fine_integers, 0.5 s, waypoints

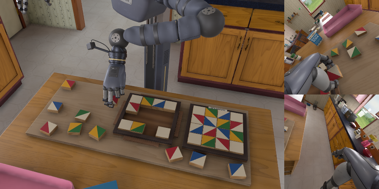R 484 -157 263, 0 0 -100, 100 0 0, 96, tips 15 -12 123, 21 106 124, 4 106 125, -13 107 122, -28 104 102. L 486 368 81, 0 0 -100, -78 -63 0, 41, tips 15 -19 124, 24 -74 125, 6 -74 125, -10 -42 57, -22 -41 51. Base. Camera 873 974 754, -49 -55 -68, -75 67 0
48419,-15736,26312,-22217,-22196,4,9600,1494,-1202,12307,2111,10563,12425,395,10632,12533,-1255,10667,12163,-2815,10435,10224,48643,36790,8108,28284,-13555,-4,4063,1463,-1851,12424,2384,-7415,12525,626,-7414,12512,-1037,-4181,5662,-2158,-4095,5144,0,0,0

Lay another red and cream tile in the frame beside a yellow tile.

48416,-15751,26314,-22226,-22200,6,9600,1492,-1201,12307,2112,10562,12425,393,10631,12533,-1256,10666,12164,-2816,10434,10224,46370,49171,8151,27973,-14233,25,2553,1505,-2961,12232,2338,-6917,12440,613,-6902,12387,-1025,-4274,5567,-2154,-4188,5048,0,0,1
